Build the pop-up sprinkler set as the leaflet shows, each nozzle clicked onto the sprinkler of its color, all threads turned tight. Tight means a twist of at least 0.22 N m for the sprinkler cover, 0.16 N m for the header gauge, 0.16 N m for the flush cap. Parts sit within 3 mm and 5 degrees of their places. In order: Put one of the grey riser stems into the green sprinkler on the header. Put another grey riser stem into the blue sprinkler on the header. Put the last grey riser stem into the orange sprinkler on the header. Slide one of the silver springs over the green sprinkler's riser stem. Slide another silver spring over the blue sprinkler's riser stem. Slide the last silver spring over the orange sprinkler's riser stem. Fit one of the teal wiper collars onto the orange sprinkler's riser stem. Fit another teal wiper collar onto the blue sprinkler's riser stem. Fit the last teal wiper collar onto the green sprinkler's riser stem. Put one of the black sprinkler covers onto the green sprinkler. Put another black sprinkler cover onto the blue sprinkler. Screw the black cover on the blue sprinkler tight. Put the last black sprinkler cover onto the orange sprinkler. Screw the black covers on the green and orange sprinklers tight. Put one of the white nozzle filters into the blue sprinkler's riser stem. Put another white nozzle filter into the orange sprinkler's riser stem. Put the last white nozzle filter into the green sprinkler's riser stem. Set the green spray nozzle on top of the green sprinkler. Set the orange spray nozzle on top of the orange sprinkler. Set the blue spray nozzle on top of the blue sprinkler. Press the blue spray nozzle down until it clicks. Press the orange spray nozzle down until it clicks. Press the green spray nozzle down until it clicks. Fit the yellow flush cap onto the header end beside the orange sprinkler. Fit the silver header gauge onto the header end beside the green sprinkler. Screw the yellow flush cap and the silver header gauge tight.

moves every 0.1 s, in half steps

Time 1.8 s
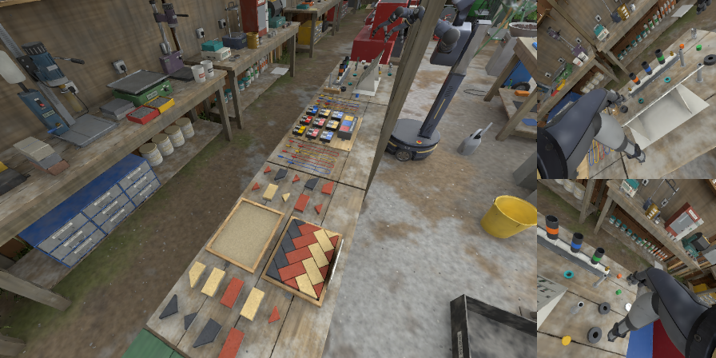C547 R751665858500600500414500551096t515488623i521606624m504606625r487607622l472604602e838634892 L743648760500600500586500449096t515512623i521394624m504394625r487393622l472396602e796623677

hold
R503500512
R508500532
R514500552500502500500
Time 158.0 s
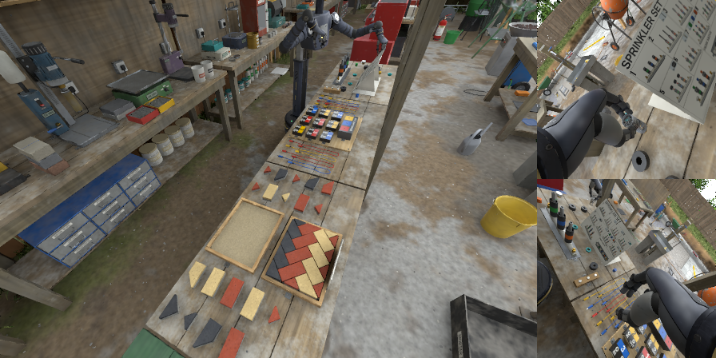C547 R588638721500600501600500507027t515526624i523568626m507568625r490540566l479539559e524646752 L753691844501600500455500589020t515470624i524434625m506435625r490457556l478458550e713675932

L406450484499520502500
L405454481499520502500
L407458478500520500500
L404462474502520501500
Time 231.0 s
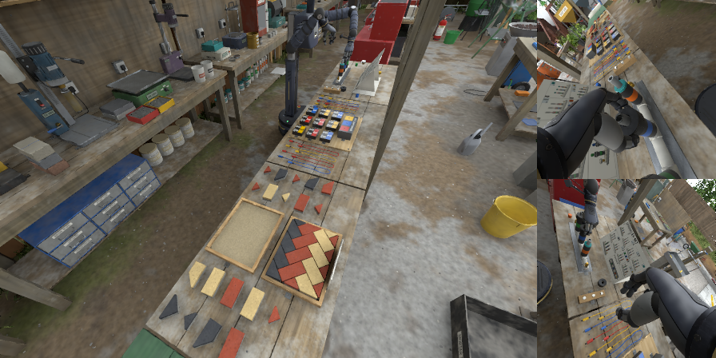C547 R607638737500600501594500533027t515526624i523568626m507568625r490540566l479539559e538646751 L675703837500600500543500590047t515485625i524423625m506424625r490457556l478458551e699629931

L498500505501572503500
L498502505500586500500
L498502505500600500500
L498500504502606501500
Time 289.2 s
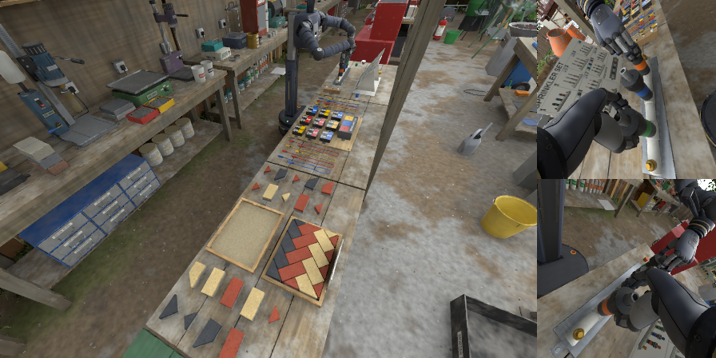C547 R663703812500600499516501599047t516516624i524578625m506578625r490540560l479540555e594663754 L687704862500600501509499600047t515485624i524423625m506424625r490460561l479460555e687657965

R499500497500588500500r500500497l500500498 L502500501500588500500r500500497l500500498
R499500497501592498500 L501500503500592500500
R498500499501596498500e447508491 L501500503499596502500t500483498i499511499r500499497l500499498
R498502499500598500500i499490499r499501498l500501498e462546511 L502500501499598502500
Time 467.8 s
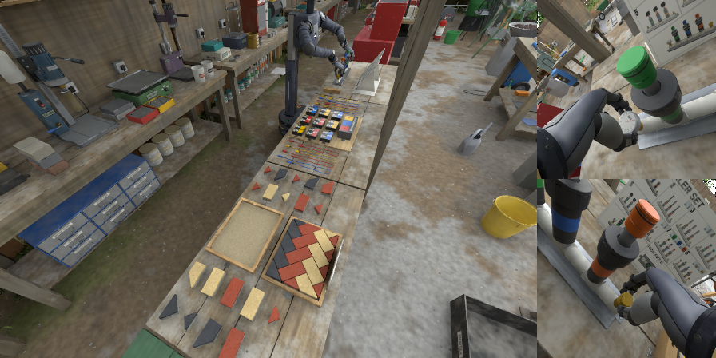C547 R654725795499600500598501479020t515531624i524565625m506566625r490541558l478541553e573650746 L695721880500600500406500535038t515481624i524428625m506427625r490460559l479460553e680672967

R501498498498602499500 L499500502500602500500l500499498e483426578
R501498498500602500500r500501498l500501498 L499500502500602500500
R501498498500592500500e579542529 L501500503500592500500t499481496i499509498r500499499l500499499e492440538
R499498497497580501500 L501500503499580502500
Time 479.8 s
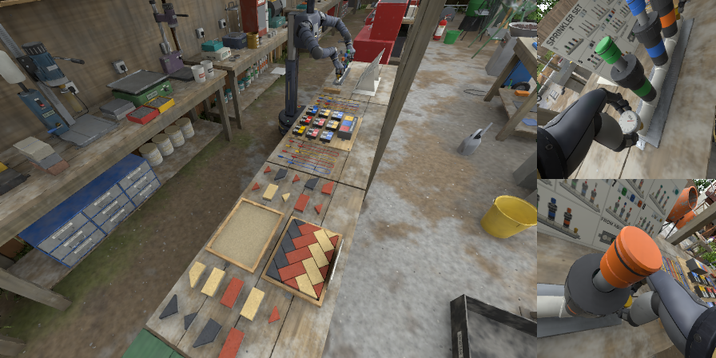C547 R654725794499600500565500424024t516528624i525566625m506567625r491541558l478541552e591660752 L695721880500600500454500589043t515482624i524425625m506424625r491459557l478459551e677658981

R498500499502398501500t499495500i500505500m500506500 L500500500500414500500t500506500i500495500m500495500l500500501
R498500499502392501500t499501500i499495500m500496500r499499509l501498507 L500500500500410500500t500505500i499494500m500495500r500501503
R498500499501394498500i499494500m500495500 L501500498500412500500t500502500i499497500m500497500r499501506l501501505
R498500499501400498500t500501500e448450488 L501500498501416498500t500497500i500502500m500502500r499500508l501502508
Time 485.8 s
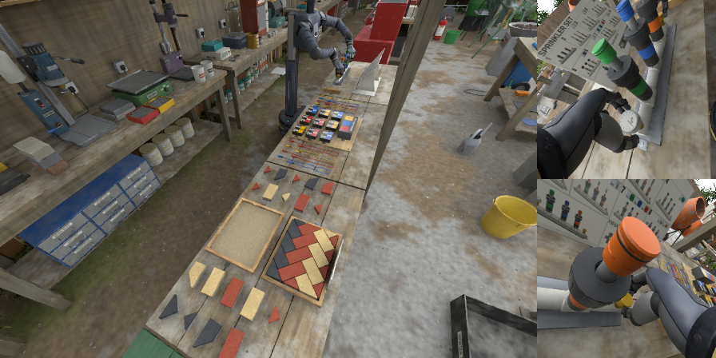C547 R654725795500600500562500422016t504533623i525562625m506565625r490543556l478542551e589661752 L696721880500600500474500597051t515486624i524420626m506420626r490460566l479461560e676659981

R497498497499552502500
R495498498499536502500t512527490i497487495m499485494
L498498499
Rt516526491
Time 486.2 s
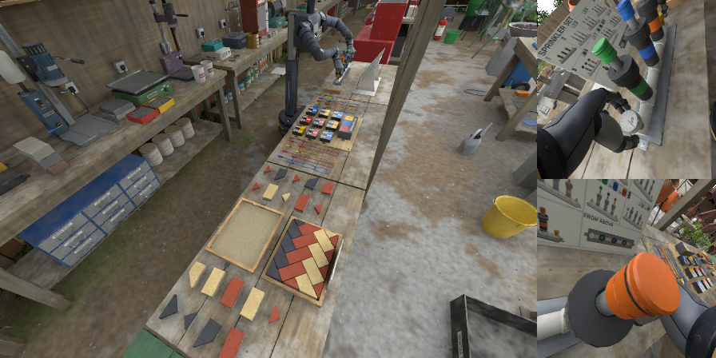C547 R654725795500600500540500408013t501534622i526560625m507565625r490543556l478542551e595665755 L696721880500600500474500597051t515486624i524420626m506420626r490460566l479461560e676659981

Rt517527491
R498500499500500500500
Rt518527490m499484493
R498498499
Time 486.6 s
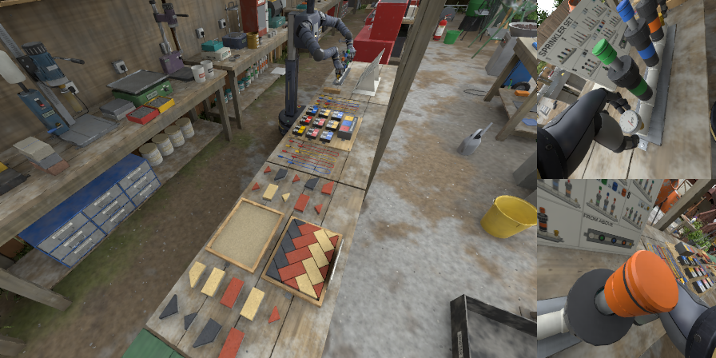C547 R654725795501600500540499408013t502534622i526560625m507565625r490543556l478542551e595665755 L696721880500600500474500597051t515486624i524420626m506420626r490460566l479461560e676658981

Rt520527489i495487495
R500500500500500500500
Rt521528489
hold
Rt523529489i496486495
hold
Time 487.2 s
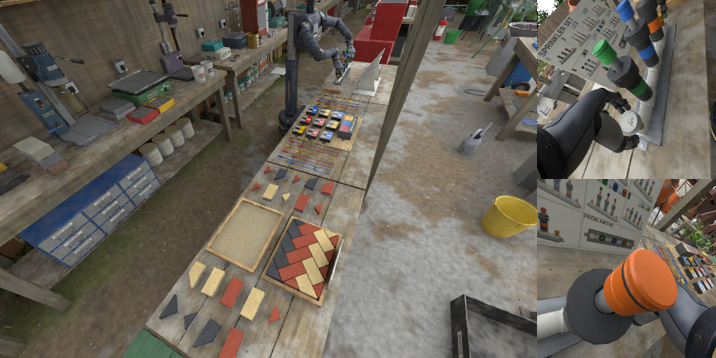C547 R654725795501600500541499409014t503533623i525561625m507564625r490543556l478542551e595665755 L695721880500600500474500597051t515486624i524420626m506420626r490460566l479461560e676659981

R498500499t514517495i498492497m499491496 L500492500
R496498498501502503500t501502500i500499500m500499500 L500474500
Rt500499500i500501500m500501500 L501454503
R496498498t500497500i500502500m500502500 L502438510
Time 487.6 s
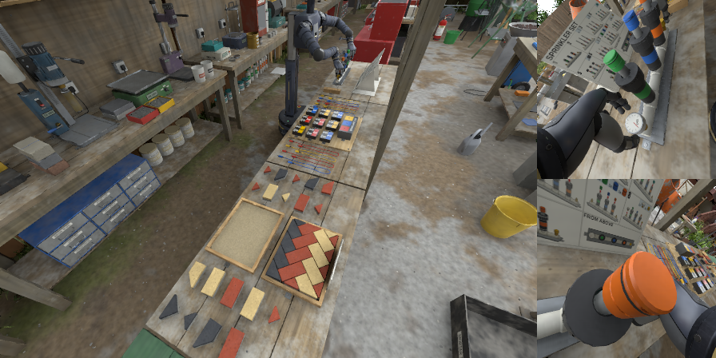C547 R654725794500600500540500409018t502532623i526563625m507566625r490543556l478542551e595665755 L696714881500600500474500597051t515486624i524420626m506420626r490460566l479461560e676657982

R496490500t501497500i500503500m500504500 L509428519t500508500i500493500m501493500
R497472501t503491501i499506500m500507500r500499502l500499501 L513422530t500515500i500486500m501486500
R499454497t507491501i499508499r500498504l500498504 L517422536m500487500
R497440492t509494501i498506499m500502500l501497504 L516430533
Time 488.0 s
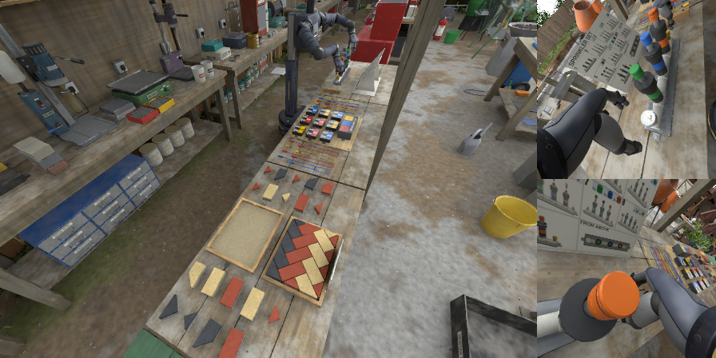C547 R653718794500600500540500408034t507523624i525571625m507572625r490541559l478540553e595663754 L699697887500600500474500597078t515500625i524407626m506407626r490460566l479461560e673649987

R489432480t508495501i499505500m500502500r500499506l501499505 L514442528
R481428459t505489501i499511501m500510500e461452474 L510456522
R474428442t503481500i500518500m500519500r500500504l500500503e442448472 L505470513
R471430439t502481500i500518500m499519500e433450474 L502486505
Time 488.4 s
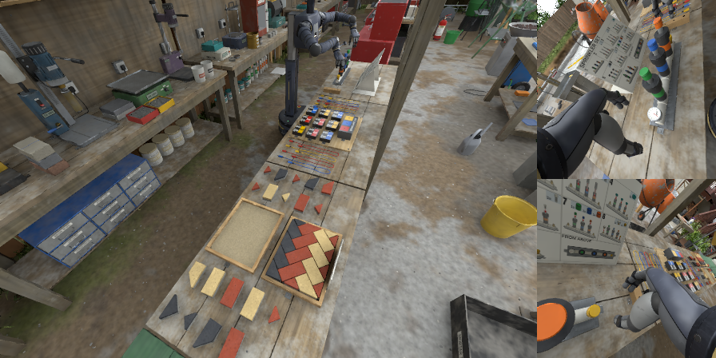C547 R649702784500600500540500408063t514509625i524586625m507586626r490541564l478539558e586653749 L701688892500600500474500597080t515501624i524406626m506406626r490460566l479461560e670645990

R472436441r500500502l500500502e434454481
R477444450t501494500i500505500
R481454459l501500501
R484464467r500500501
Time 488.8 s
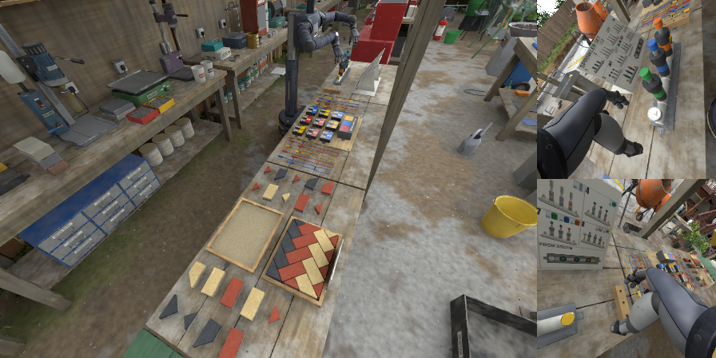C547 R644690774500600500540500408080t515499624i524594625m506594625r490541565l479539559e573645745 L701688892500600500474500597080t515501624i524406626m506406626r490460566l479461560e670644990

R488474477
hold
hold
hold
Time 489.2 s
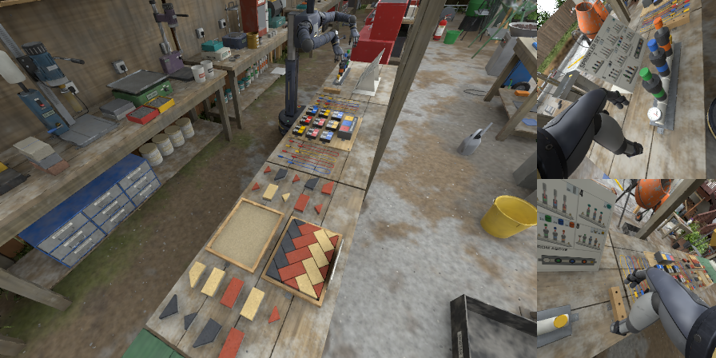C547 R643688772500600500540500408080t515499625i524594625m506594625r490541566l479539559e569643745 L701688892500600500474500597080t515501624i524406626m506406626r490460566l479461560e670644990

hold
hold
R499502497 L501498498
hold
hold
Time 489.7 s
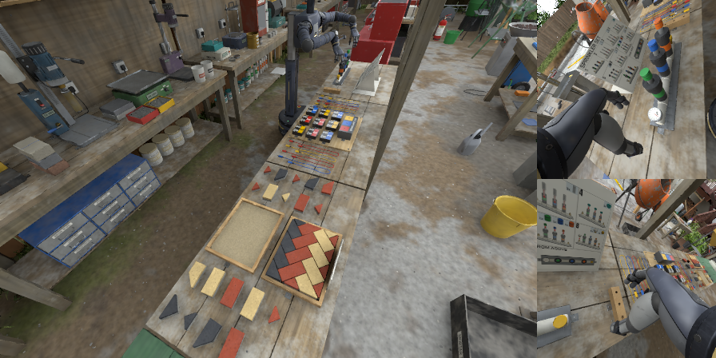C547 R643689772500600500540500408080t515499625i524594625m506594625r490541566l479539559e569643745 L701688891500600500474500597080t515501624i524406626m506406626r490460566l479461560e671644990

hold
hold
hold
hold
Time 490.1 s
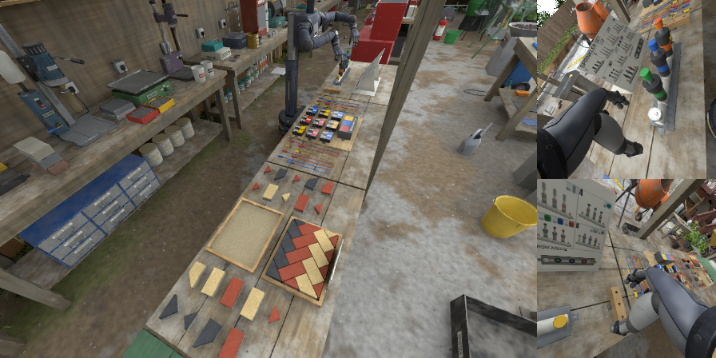C547 R643689772500600500540500408080t515499625i524594625m506594625r490541566l479539559e569644745 L701688891500600500474500597080t515501624i524406626m506406626r490460566l479461560e671644990

hold
hold
hold
hold
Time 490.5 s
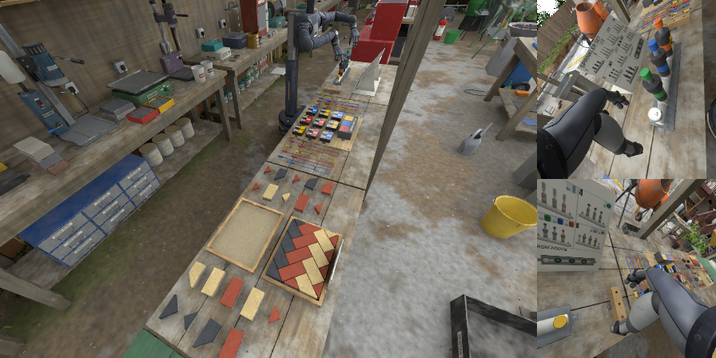C547 R643689772500600500540500408080t515499625i524594625m506594625r490541566l479539559e569643745 L701688891500600500474500597080t515501624i524406626m506406626r490460566l479461560e671644990

done
